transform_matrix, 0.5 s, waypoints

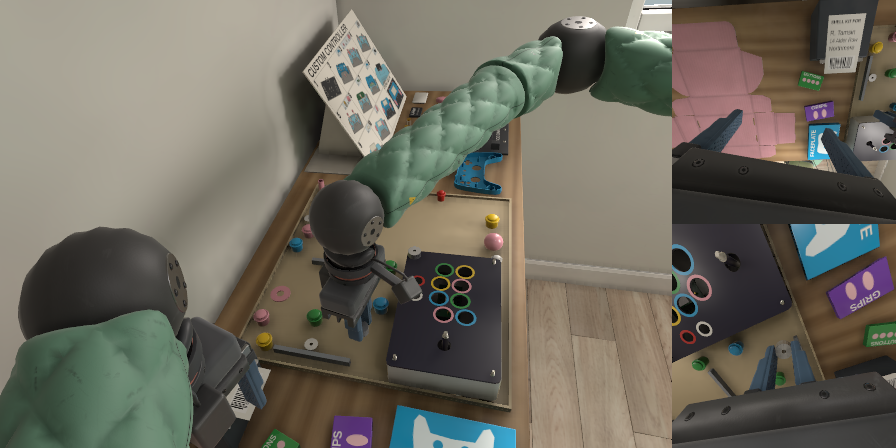R 756 123 894, 0 0 -100, -10 100 0, 21. L 742 394 1044, 0 0 -100, 0 -100 0, 110. Base. Camera 514 461 1447, 46 -61 -65, -84 -52 -11
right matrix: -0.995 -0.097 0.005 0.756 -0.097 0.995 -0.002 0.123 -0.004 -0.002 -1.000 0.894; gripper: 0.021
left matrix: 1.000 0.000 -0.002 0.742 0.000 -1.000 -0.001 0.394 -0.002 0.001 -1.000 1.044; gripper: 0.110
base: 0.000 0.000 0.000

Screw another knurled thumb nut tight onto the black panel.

right matrix: -0.601 -0.800 0.001 0.710 -0.800 0.601 0.002 0.129 -0.002 0.001 -1.000 0.897; gripper: 0.000
left matrix: 1.000 0.000 -0.001 0.742 0.000 -1.000 0.000 0.394 -0.001 0.000 -1.000 1.043
